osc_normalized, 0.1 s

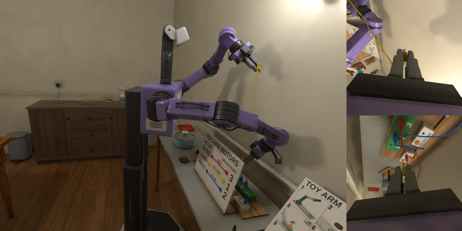R 518 -104 967, -44 31 -84, -52 -85 -5, 11. L 500 -52 1436, 74 -22 -64, 67 32 67, 11. Base. Camera 248 -1018 1442, -13 95 -28, 99 16 6

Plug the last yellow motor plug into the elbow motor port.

[-0.041, -0.041, -0.026, -0.012, 0.013, 0.048, 1.00, -0.007, 0.015, -0.116, -0.039, 0.085, -0.014, 1.00, 0.000, 0.000, 0.000]
